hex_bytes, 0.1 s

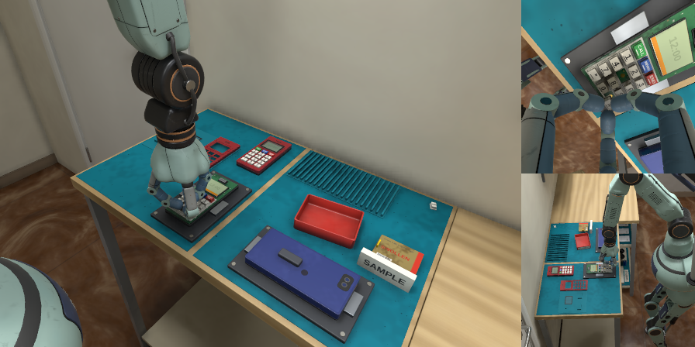R -118 429 445, 0 100 1, 100 0 -9, 9, tips 0 -14 132, 11 6 132, -10 6 132. Base. Camera 471, 2 61 79, 100 -4 0

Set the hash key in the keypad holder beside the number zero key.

7F3802805800800800FFF800800800800800800800800800800800800
